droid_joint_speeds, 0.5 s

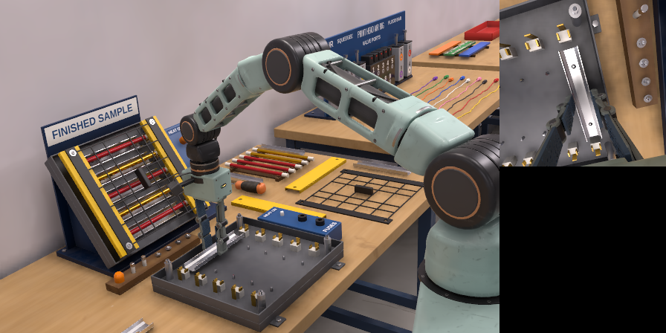R joints 31 64 1 60 -2 55 -102, 586 -332 54, 0 -1 -100, 95 -30 0, 31. Torso joints 454. Base. Camera 43 809 714, 34 -87 -36, -94 -33 -8

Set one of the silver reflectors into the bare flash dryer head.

[0.00, 0.03, 0.00, -0.01, 0.00, -0.02, 0.00, 0.70, 0.000, 0.000, 0.000, 0.000]
